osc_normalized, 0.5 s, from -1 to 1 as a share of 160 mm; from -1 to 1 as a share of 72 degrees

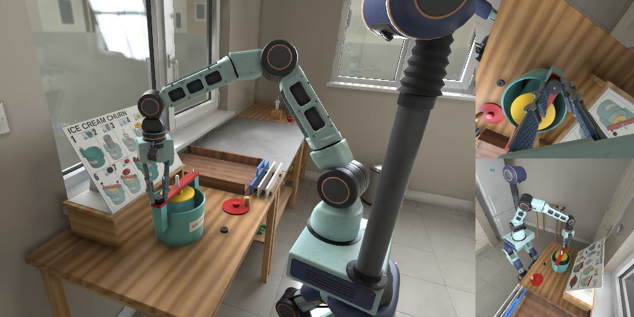R 521 184 214, 0 0 -100, 54 84 0, 26. Base. Camera -73 742 687, 46 -79 -40, -86 -51 4

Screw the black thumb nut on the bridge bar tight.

[0.000, 0.001, -0.001, 0.000, -0.001, -0.827, 0.75, 0.000, 0.000, 0.000]
